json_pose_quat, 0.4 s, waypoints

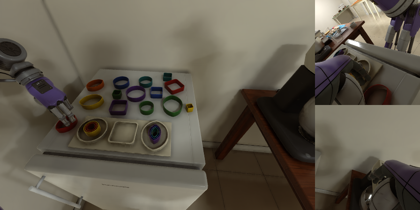R 468 -201 426, 0 0 -100, 100 0 0, 96, tips 15 -12 123, 21 106 124, 4 106 125, -13 107 122. L 298 465 48, 0 -1 -100, 5 100 -1, 59, tips 15 -10 125, 24 -84 125, 7 -83 125, -10 -40 66. Base. Head 26 45. Camera 177 36 402, 64 31 -70, 44 -90 0
{"right": {"position": [0.468, -0.201, 0.426], "rotation": [0.000, -0.707, -0.707, -0.001], "gripper": 0.096, "thumb": [0.015, -0.012, 0.123], "index": [0.021, 0.106, 0.124], "middle": [0.004, 0.106, 0.125], "ring": [-0.013, 0.107, 0.122]}, "left": {"position": [0.298, 0.465, 0.048], "rotation": [0.001, 0.027, 1.000, -0.005], "gripper": 0.059, "thumb": [0.015, -0.010, 0.125], "index": [0.024, -0.084, 0.125], "middle": [0.007, -0.083, 0.125], "ring": [-0.010, -0.040, 0.066]}, "base": [0.000, 0.000, 0.000], "head": [0.451, 0.781]}

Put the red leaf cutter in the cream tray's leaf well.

{"right": {"position": [0.469, -0.201, 0.425], "rotation": [0.000, -0.707, -0.707, 0.000]}, "left": {"position": [0.298, 0.465, 0.028], "rotation": [0.000, 0.026, 1.000, -0.002], "gripper": 0.049, "thumb": [0.015, -0.015, 0.125], "index": [0.023, -0.079, 0.125], "middle": [0.007, -0.078, 0.125]}, "head": [0.453, 0.781]}
